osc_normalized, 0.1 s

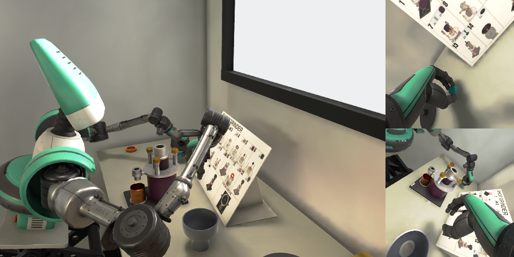R 481 -209 200, 0 0 -100, 0 100 0, 30, tips 15 24 124, 24 69 125, 6 70 125, -10 40 66, -22 39 59. L 588 249 50, 5 14 -99, -95 30 0, 16, tips 15 -30 124, 24 -62 125, 6 -60 125, -10 -43 56, -22 -42 51. Base. Camera 172 -972 651, 34 87 -35, 93 -37 -2

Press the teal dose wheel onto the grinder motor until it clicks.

[0.000, 0.000, 0.000, 0.000, 0.000, 0.000, 0.39, 0.000, 0.000, 0.000, 0.000, 0.000, 0.000, 0.000, 0.000, 0.000, 0.000, 0.000, 0.000, 0.000, 0.000, 0.000, -0.048, -0.025, -0.015, 0.000, 0.000, 0.000, 0.97, 0.000, 0.000, 0.000, 0.000, 0.000, 0.000, 0.000, 0.000, 0.000, 0.000, 0.000, 0.000, 0.000, 0.000, 0.000, 0.000, 0.000, 0.000]
